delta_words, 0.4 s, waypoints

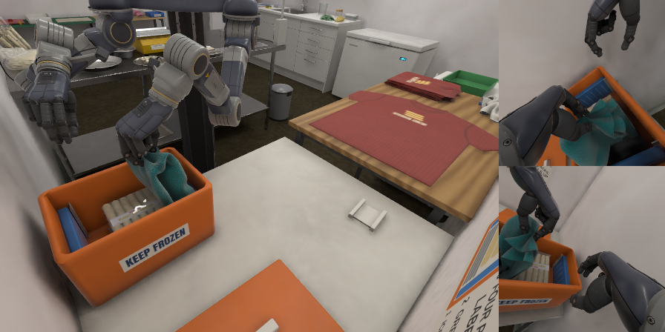R -396 313 485, 7 95 -29, 24 -30 -92, 45, tips 15 17 125, 23 77 125, 6 77 125, -10 40 66, -21 39 60. L -223 340 444, -5 100 -5, 75 7 65, 9, tips 16 -29 125, 23 -53 127, 6 -52 127, -10 -43 56, -22 -42 51. Base. Camera 597, 3 62 78, 100 -5 0

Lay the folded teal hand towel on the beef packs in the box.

R right 0t500499500i500500501m500500500r500500500l500500500 L left 52 down 60 near 45 tipaway 2 tipright 3 close 9t503464486i496520491m499518489r500500500l500500500 B500500500
